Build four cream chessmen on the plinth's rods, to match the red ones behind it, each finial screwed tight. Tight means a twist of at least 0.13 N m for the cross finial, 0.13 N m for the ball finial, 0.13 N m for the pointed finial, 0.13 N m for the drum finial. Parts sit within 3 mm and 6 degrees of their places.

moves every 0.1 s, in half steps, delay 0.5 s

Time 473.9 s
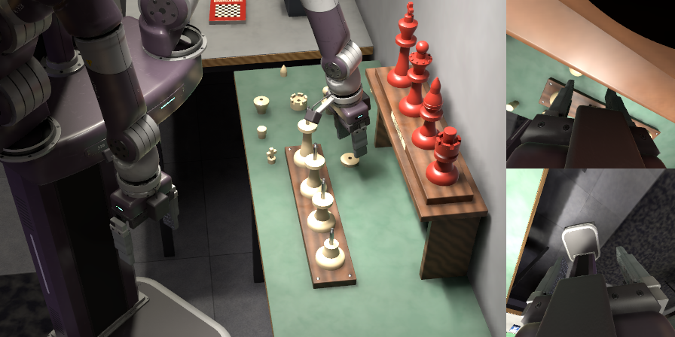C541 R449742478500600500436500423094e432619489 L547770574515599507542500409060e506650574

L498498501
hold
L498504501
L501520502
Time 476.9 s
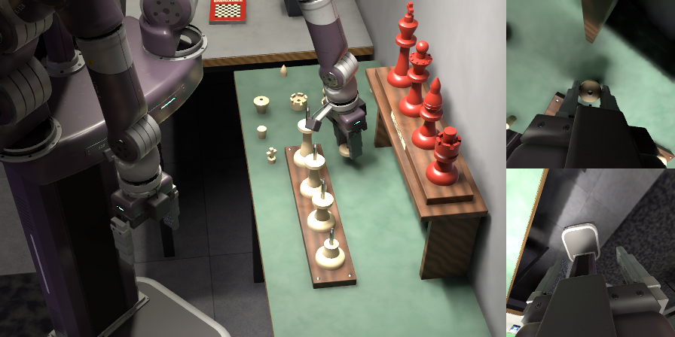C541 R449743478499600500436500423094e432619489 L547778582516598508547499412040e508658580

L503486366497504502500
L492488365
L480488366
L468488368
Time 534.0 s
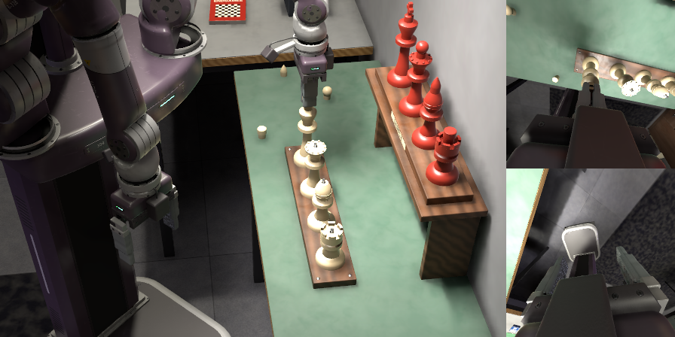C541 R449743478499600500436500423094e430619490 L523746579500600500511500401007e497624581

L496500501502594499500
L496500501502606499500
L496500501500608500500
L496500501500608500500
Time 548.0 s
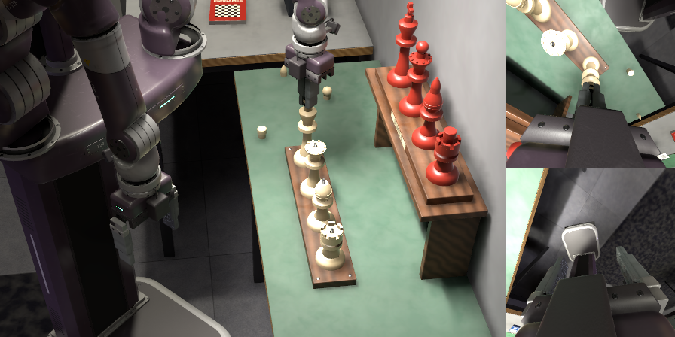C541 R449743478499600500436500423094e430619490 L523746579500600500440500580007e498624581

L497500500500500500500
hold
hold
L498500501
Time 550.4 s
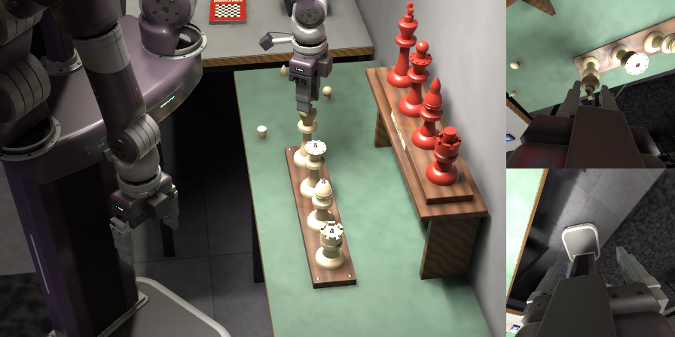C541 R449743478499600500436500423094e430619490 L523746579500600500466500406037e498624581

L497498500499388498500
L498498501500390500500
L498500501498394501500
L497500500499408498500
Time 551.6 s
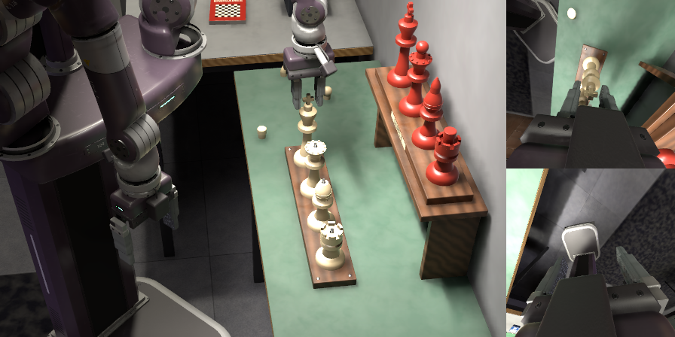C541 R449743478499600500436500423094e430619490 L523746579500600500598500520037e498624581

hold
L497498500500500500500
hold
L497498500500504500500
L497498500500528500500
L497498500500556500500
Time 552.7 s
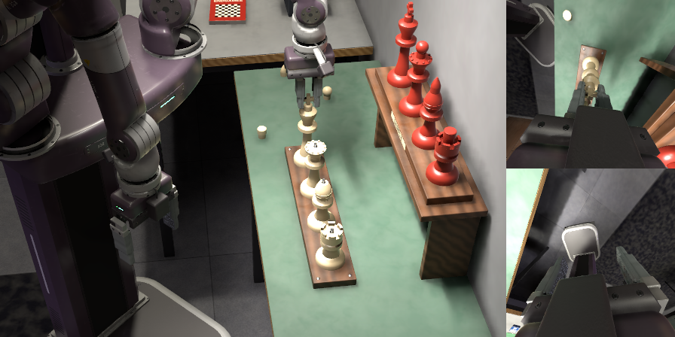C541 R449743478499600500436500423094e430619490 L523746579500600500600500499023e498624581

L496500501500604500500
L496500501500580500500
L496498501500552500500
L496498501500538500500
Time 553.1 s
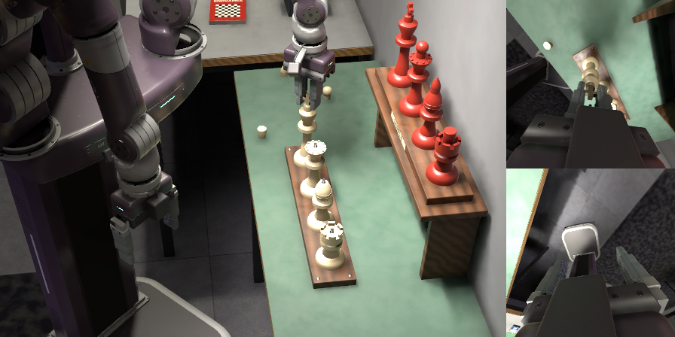C541 R449743478499600500436500423094e430619490 L523746579500600500577500436023e498624581

L496498501502536499500
L496500501502536499500
L496500501500540500500
L496500501501566502500
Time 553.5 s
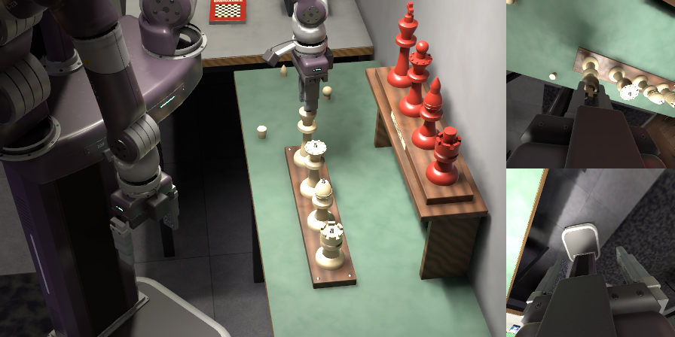C541 R449743478499600500436500423094e430619490 L523746579500600499521499402023e498624581

L496500501501594502500
L496500501500608500500
L496500501502610499500
L496500501502610499500
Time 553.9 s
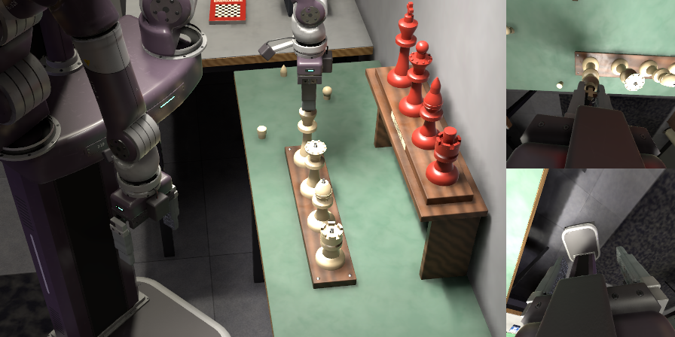C541 R449743478499600500436500423094e430619490 L523746579500600500493500400023e498624581

L496500501500610500500
L496500501500610500500
L496500501502608499500
L496500501502608499500
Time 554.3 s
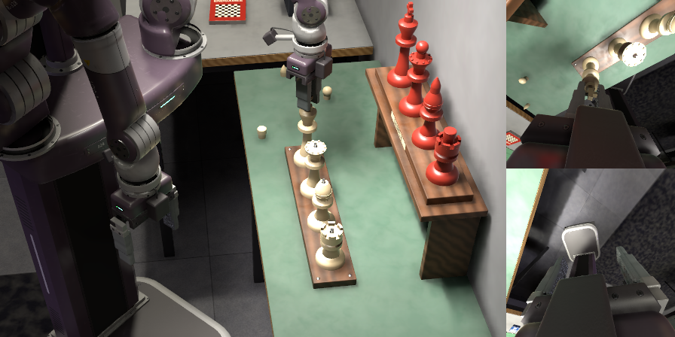C541 R449743478499600500436500423094e430619490 L523746579500600500430500428023e498624581

L496500501502606499500
L496500501502592499500
L496500501500572500500
L497500500500540500500
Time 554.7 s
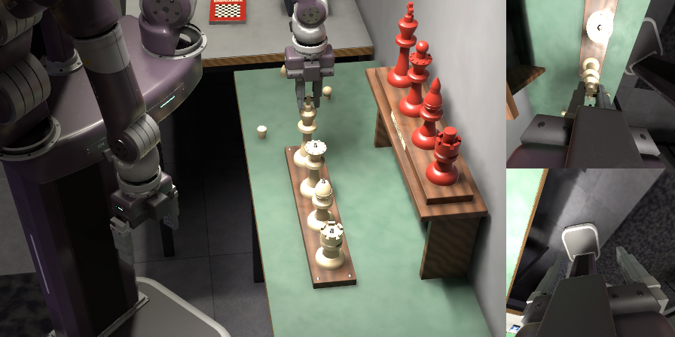C541 R449743478499600500436500423094e430619490 L523747579500600499400500502023e498624581

hold
L497498500500502500500
hold
hold
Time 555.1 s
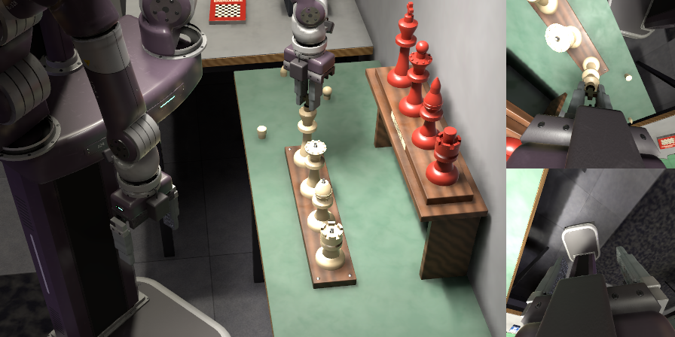C541 R449743478499600500436500423094e430619490 L523747579500600500427500568023e497624581

L497498500500508500500
L497498500500516500500
L497498500500518500500
L497498500500518500500
L497498500500518500500
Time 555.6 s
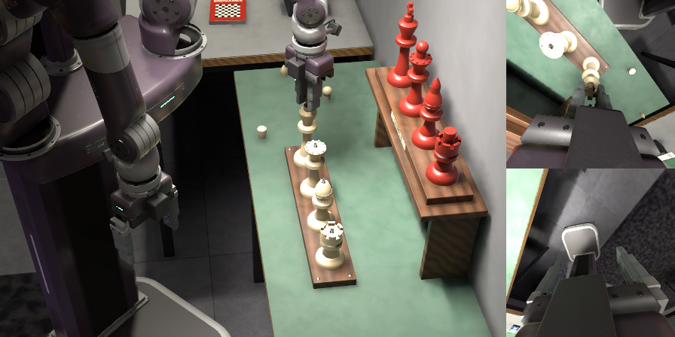C541 R449743478499600500436500423094e430619490 L523747579500600500435500576023e497624581

L497498500500518500500
L497498500500518500500
L497498500500520500500
L497498500500520500500
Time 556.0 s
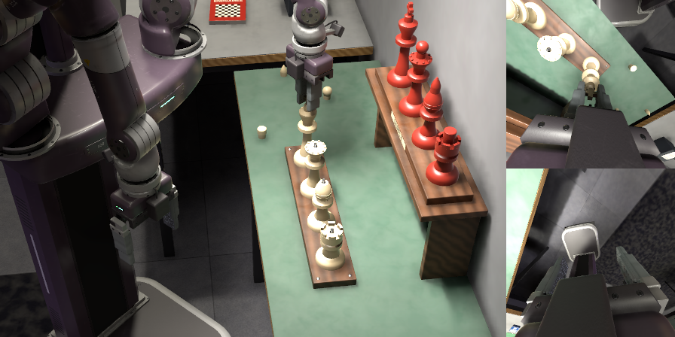C541 R449742478499600500436500423094e430619490 L523747579500600500443500582023e498624581

L497498500500518500500
L497498500500514500500
L497498500500510500500
L497498500500508500500
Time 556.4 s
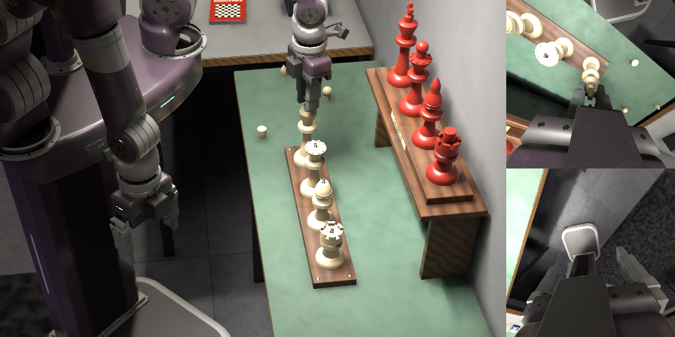C541 R449743478499600500436500423094e430619490 L523747579500600500454500589023e498624581

L498498501500506500500
L498498501500506500500
L497498500502508499500
L497498500502508499500
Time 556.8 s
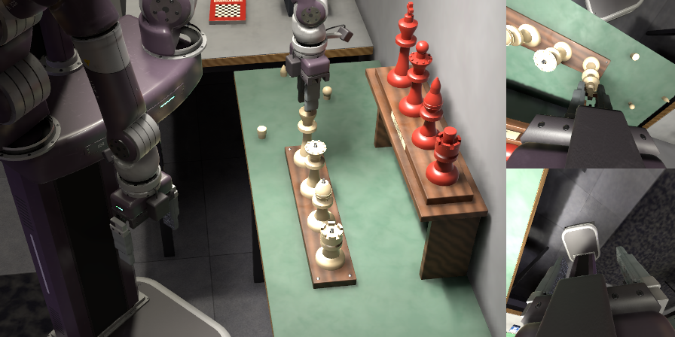C541 R449743478499600500436500423094e430619490 L523747579500600500465500594023e498624581

L497498500500506500500
L497498500500508500500
L497498500500508500500
L497498500500508500500
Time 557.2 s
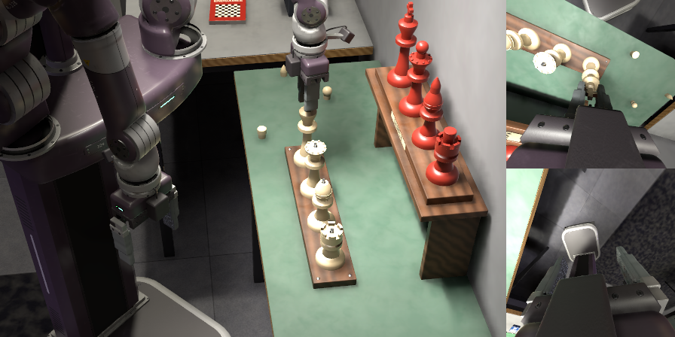C541 R449743478499600500436500423094e430619490 L523747579499600500470500595023e498624581

L497498500500506500500
hold
hold
L497498500500502500516
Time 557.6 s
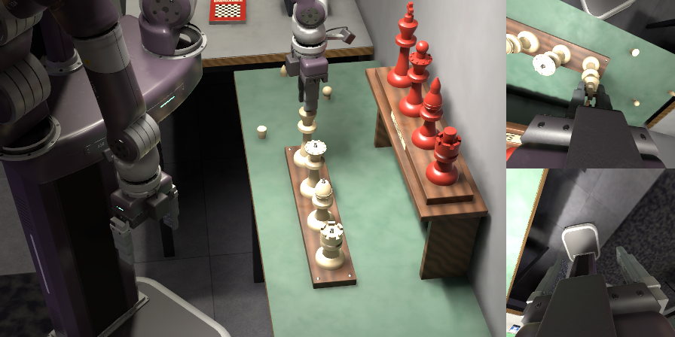C541 R449743478499600500436500423094e430619490 L523747579500600500474500597023e497624581

hold
hold
L498498501
L498486501
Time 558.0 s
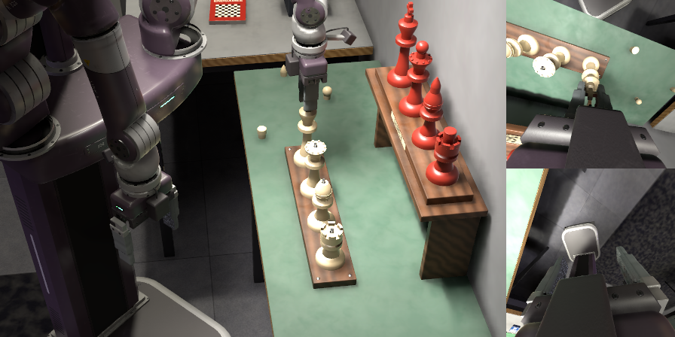C541 R449743478499600500436500423094e430619490 L523747579500600500478500597023e497624581

L498462501
L498438504499498498500
L499422511500494500500
L504434528500484500500
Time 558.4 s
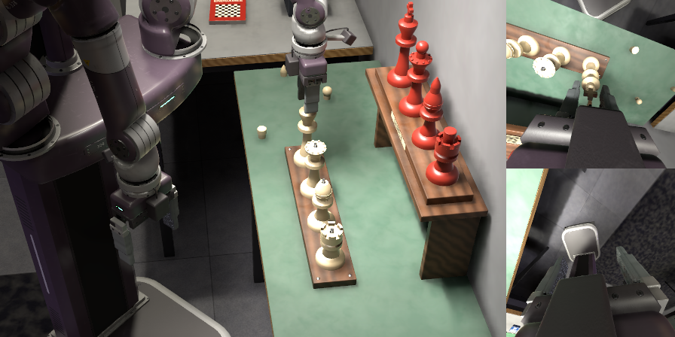C541 R449743478499600500436500423094e430619490 L523747579500600500478500598039e497624581

L510470548498468501500
L517514571498452501500
L521552590501438502500
L523572598501430502503
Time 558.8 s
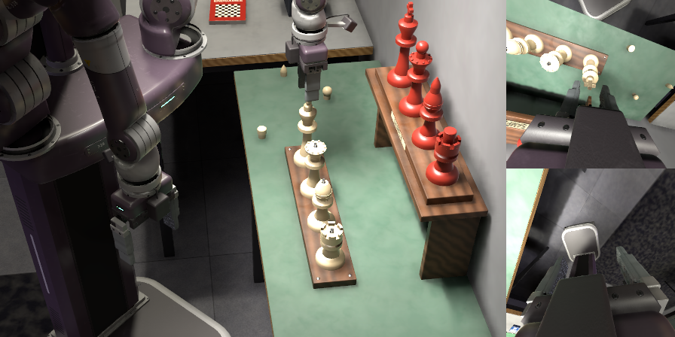C541 R449743478499600500436500423094e430619490 L523737580500600500477500597039e492619582

L522576600503430500500
L520578601503434500503
L520578601503436498500
L520578601503436498503
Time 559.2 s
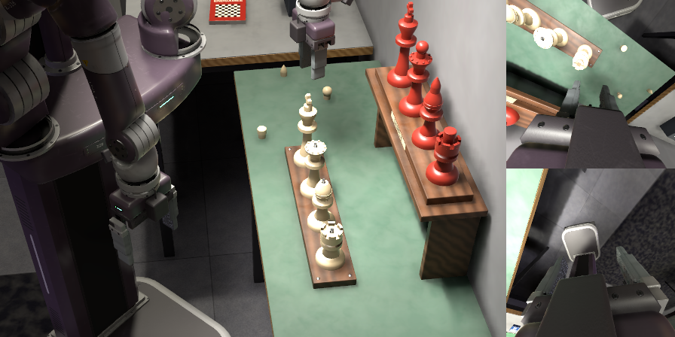C541 R449743478500600500436500423094e430619490 L526734592500600499451501587039e488616587

L520578601502438499500
L520576598503442500500
L521574595504446499500
L517562581503456498500
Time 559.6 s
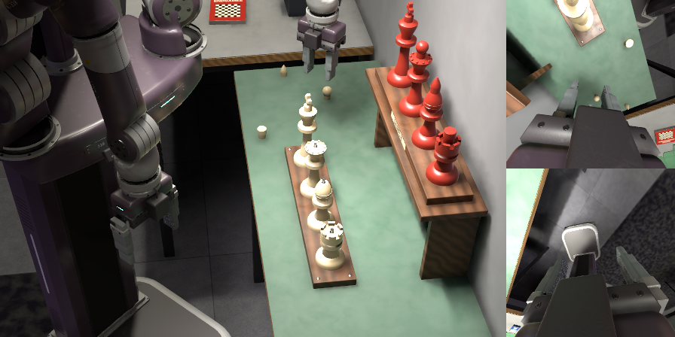C541 R449742478500600500436500423094e430619490 L532751613499600499415500553045e502629601

L510544558503468498500
L503524533503480498500
L500510513
hold
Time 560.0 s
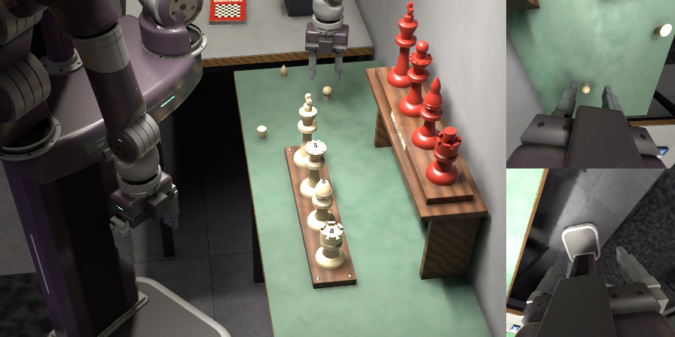C541 R449742479500600500436500423094e430619490 L537768634499600498401499511048e510646617

hold
hold
L499516498
L499534496
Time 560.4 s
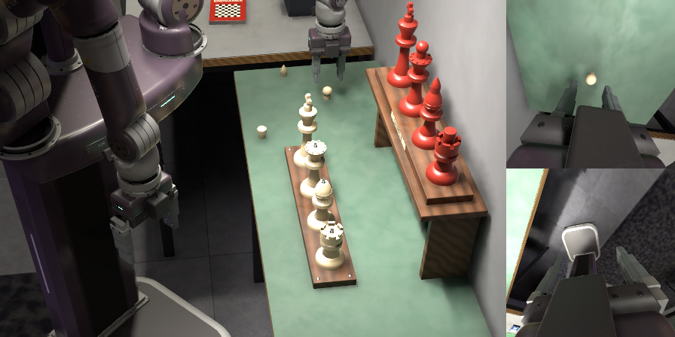C541 R449742479499600500436500423094e430619490 L540776645500600499400500490048e512657625

L499542496
L498540497
L499528498
L499516498
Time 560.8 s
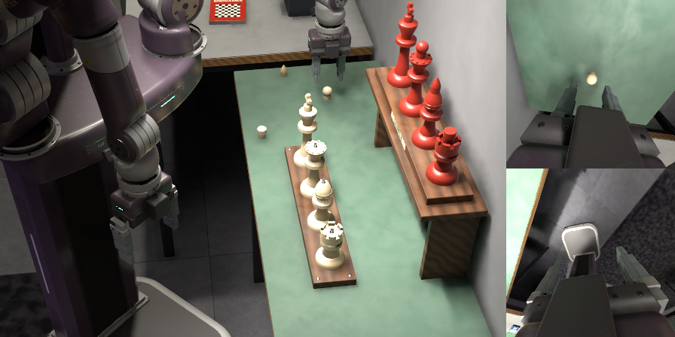C541 R449742478499600500436500423094e430619490 L540777645500600500400500490048e512658625

L499506498
L497500500
L497498500
L497498500500500500469
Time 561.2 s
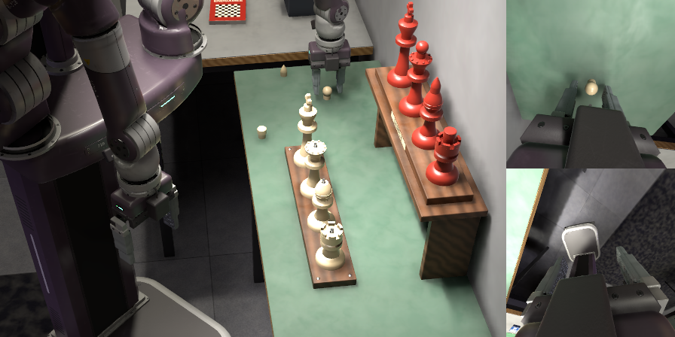C541 R449742479499600500436500423094e430619490 L540786644500600500400500490048e514665626

hold
hold
hold
hold
L500498500500500500494
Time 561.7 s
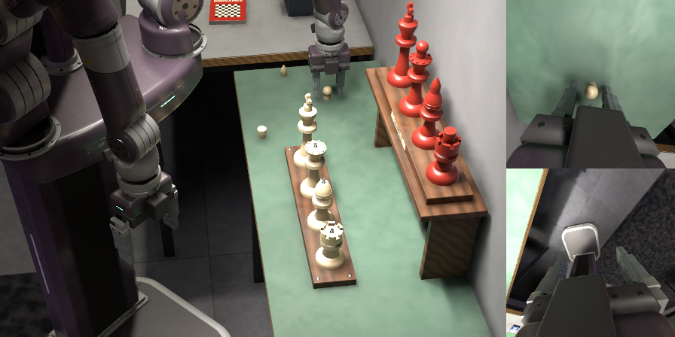C541 R449742478499600500436500423094e430619490 L540788644500600500400500490048e515667626

hold
L497498500
hold
hold
hold
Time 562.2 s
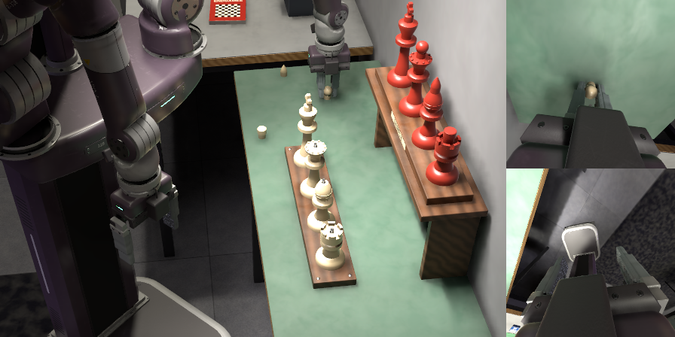C541 R449742478499600500436500423094e430619490 L540788644500600500400500490022e515667626

L498474497
L499448493
L499422483500494500500
L500410470500484500500
L501416462498456501500
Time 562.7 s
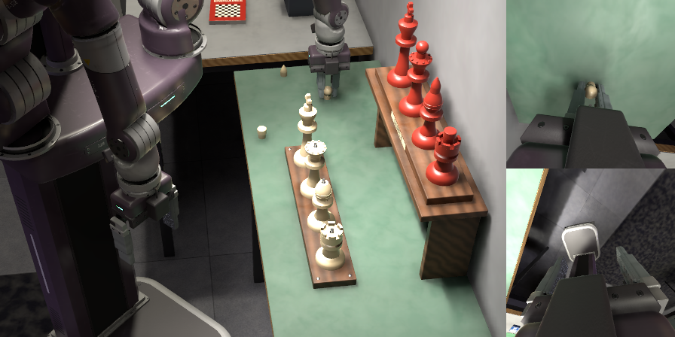C541 R449742478499600500436500423094e430619490 L540788644500600500400500490022e515667626

L503434458497428502500
L503444452498414501500
L503452445498414501500
L502456438497414500500
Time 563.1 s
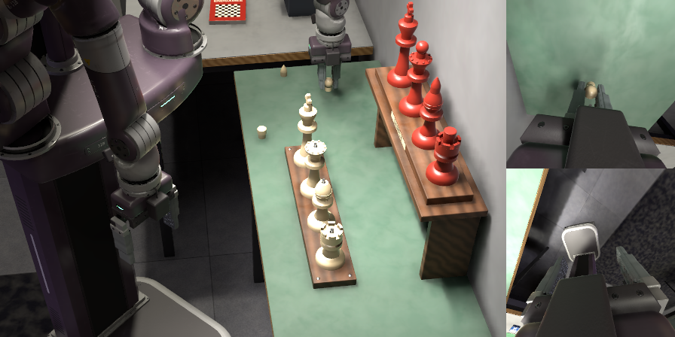C541 R449742479499600500436500423094e430619490 L540778642501600500401501488022e513658624

L503460432497414500500
L502464428497412500500
L502468428497414500500
L499468427498414501500
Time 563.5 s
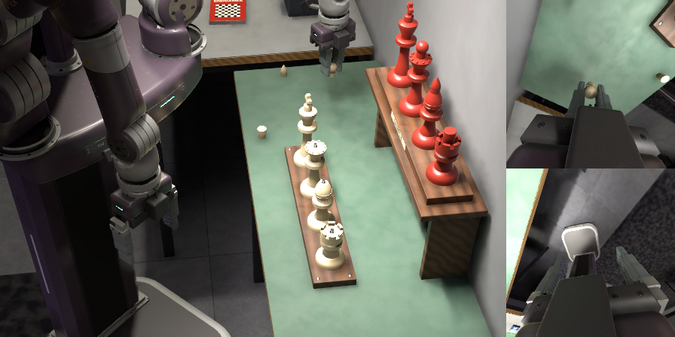C541 R449742479499600500436500423094e430619490 L541762632500600501421501439022e510642613

L495468425498412501500
L492466425497412500500
L490466425497414500500
L487466424497412500500
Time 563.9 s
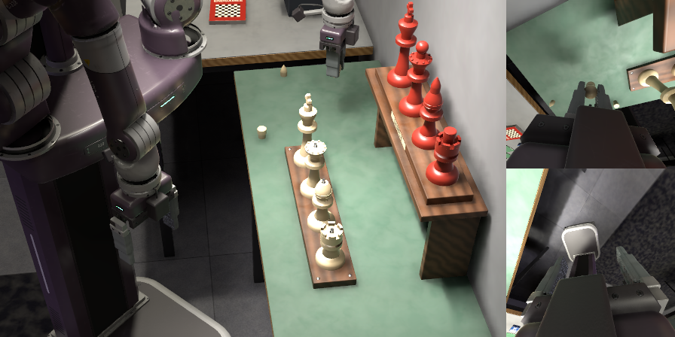C541 R449743478499600500436500423094e430619490 L541754619500600501466501406022e509636606

L484468424497412500500
L480468425497412500500
L480468425497412500500
L477468424497414500500
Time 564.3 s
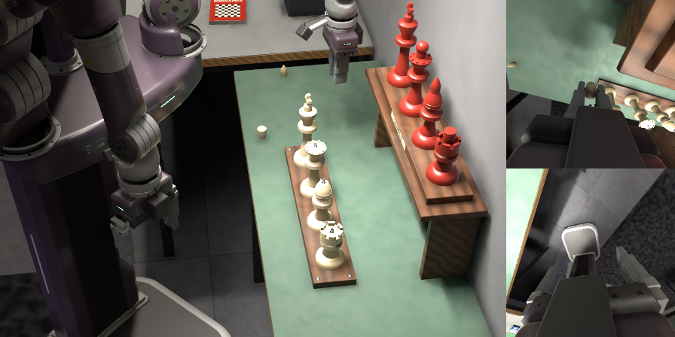C541 R449743478499600500436500423094e430619490 L541748604500600501530501405022e506630596

L472470425497414500500
L471472424497412500500
L472480421496412501500
L470496419497412502500
